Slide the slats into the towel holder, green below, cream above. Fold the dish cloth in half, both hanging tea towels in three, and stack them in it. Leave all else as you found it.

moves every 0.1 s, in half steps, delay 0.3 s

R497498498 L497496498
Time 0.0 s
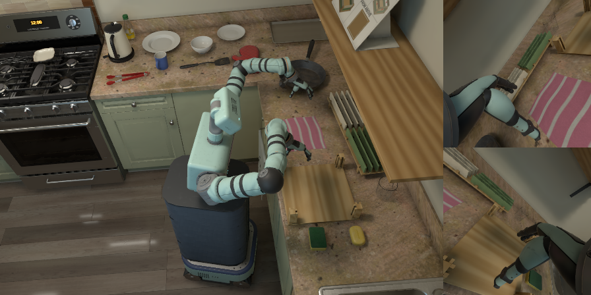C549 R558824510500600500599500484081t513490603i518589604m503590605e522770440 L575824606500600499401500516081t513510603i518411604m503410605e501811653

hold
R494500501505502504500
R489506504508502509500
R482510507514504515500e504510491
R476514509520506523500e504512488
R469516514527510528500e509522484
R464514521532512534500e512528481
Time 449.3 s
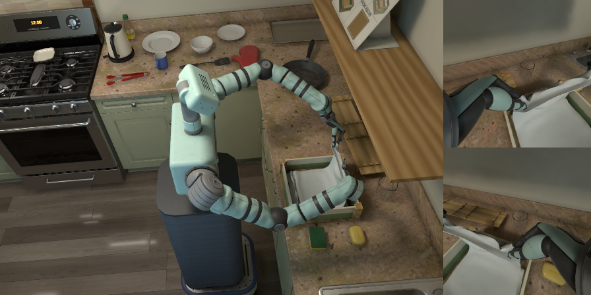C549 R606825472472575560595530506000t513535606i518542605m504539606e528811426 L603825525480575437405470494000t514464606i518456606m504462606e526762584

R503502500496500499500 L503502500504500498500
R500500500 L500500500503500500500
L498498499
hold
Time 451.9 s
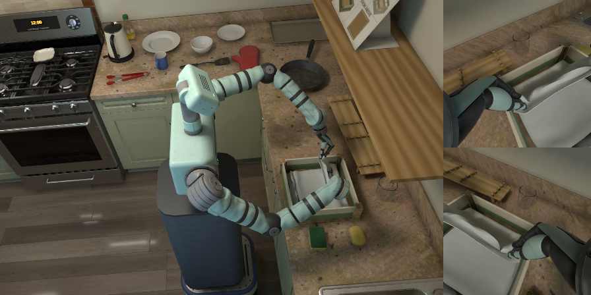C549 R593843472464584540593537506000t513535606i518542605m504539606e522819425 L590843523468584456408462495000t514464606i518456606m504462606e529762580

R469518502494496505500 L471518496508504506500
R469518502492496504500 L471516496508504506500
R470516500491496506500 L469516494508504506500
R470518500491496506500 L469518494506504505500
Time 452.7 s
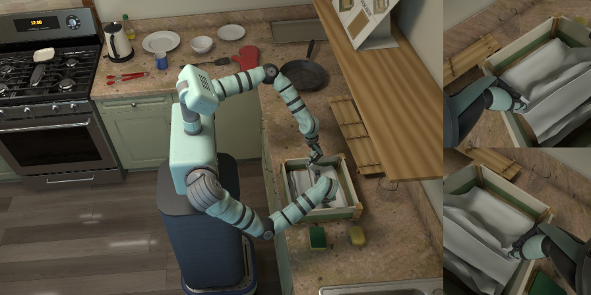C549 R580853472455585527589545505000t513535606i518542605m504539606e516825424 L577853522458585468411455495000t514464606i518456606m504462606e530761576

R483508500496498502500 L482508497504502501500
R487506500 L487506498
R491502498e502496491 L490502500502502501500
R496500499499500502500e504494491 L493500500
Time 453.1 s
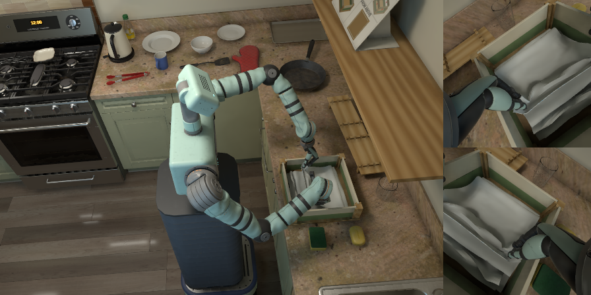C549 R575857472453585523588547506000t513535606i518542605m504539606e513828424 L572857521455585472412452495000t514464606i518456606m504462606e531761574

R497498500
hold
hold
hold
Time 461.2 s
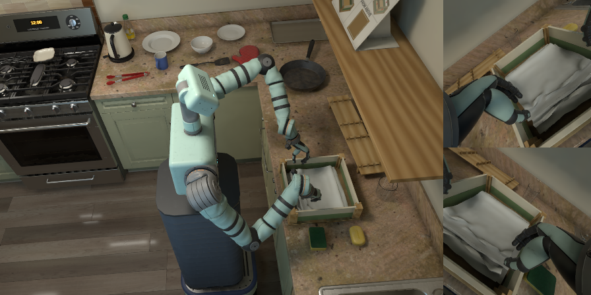C549 R567846471478595522597522506027t513520604i518559605m503559605e503834418 L564846521480595476403478494027t513480604i518441606m503441605e526752583

R497480498 L497480500e497484498
R498486499 L497486500499500502500
hold
hold
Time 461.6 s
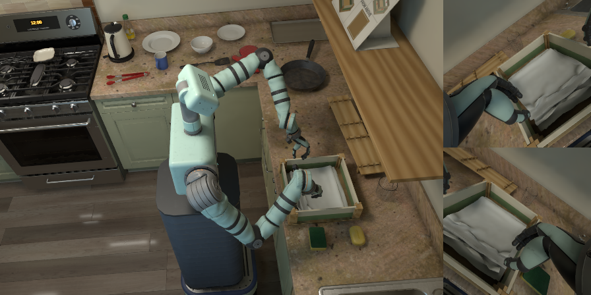C549 R567839471475594523597524506027t513520604i518559605m503559605e506832419 L564839522479594475403476494027t513480604i518441606m503441605e524745583

hold
R497492498t500495500i500505500m500506500 L497492500t500505500i500495500m500494500
R495486494502500501500t500489500i500511500m500511500 L495488504t500511500i500489500m500489500
R494482491t500484500i500516500m500516500 L492482507497498500500t500516500i500485500m500484500
R493476490503500500500t500482500i500517500m500517500 L491476508t500518500i500483500m500483500
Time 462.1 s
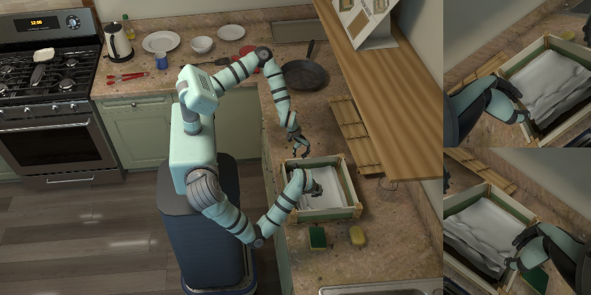C549 R567837471475594523597524506027t513520604i518559605m503559605e507831420 L563837522478594474403476494027t513480604i518441606m503441605e523744583

R490470487503502500500t500482500i500517500m500518500 L490470513497500500500t500518499i500483499m500482500
R490466483504502501500t500485499m500515500 L491466516497500500500t500515498i500488499m500485500
R490462480i500508498 L487462518496500499500i500492499
R490460477503500500500e516480465 L486460519496498499500t500505499i500496499
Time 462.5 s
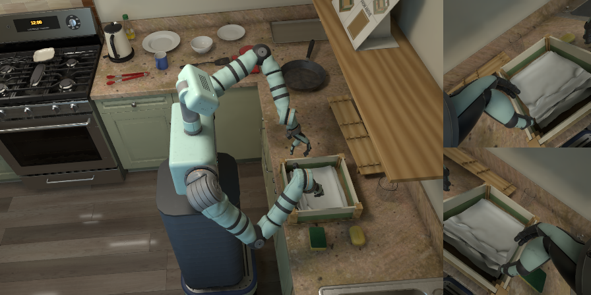C549 R566834469475594524597524506058t513504605i518575605m503575606e508831419 L563834523478594473403475494058t513495605i518425606m503425605e521741585

R488460473504502498500e516472449 L485462524496498499500
R486462469506502499500 L484464525497500498500
R484464468506500499500i500503499 L480464527497500498500
R484466468504500498500e503476452 L478466529497500498500
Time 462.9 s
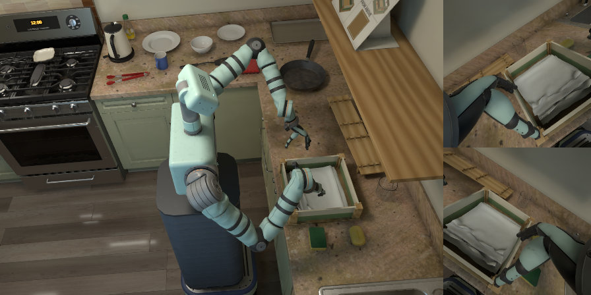C549 R564826465475593527597524506081t513490603i518587605m503590606e510828413 L560826527479593470403476494081t513510603i518412605m503411605e515736591

R484468471502500497500e503470447 L481470528497498498500
R486472475e501474456 L485472524
R490476477503500500500 L486476519500500497500
R492480481504500498500 L488482516
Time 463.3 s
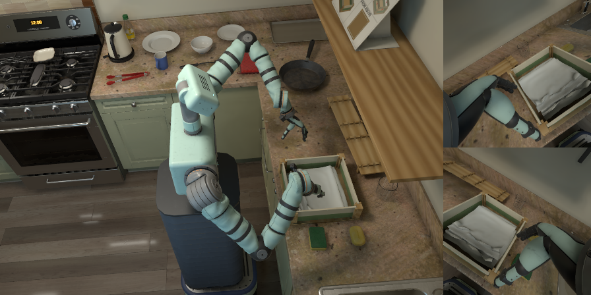C549 R561819458477592531597522506081t513490603i518587605m503590606e511823402 L557819534481592467403478494081t513511603i518411604m503410605e506733598

R492484487 L490486513498500499500
R493488490 L493488510
L495492504
hold
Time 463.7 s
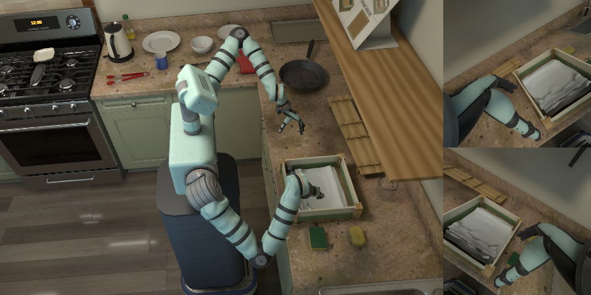C549 R559814453479592533598520506081t513490603i518588605m503590606e510818395 L554814538483592466402480494081t513511603i518411604m503410605e500731603

hold
hold
hold
hold
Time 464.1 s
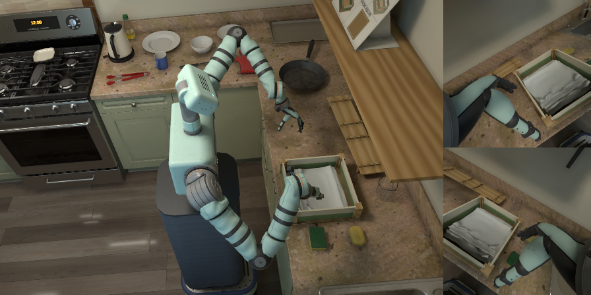C549 R559813452479592533598520506081t513490603i518588605m503590606e510817393 L554813540483592465402480494081t513511603i518411604m503410605e498731604

hold
hold
hold
hold
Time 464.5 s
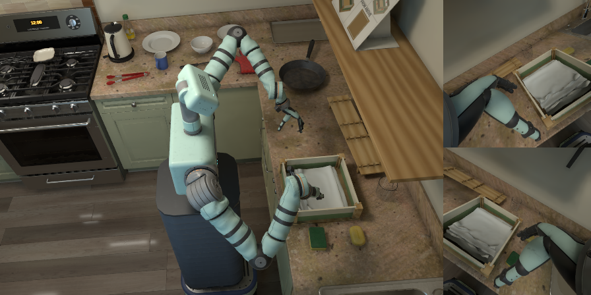C549 R559813452479592533598520506081t513490603i518588605m503590606e510817393 L554813539483592465402480494081t513511603i518411604m503410605e498731604

hold
hold
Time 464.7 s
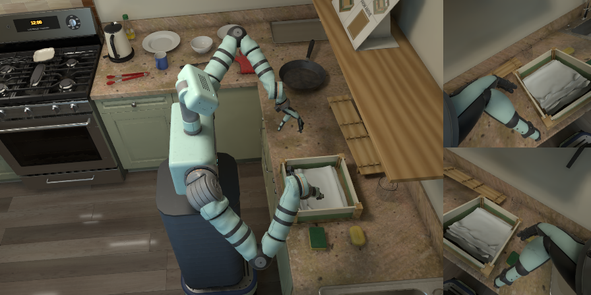C549 R559813452479592533598520506081t513490603i518588605m503590606e510817393 L554813539483592465402480494081t513511603i518411604m503410605e498731604

hold
hold
hold
hold
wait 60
done
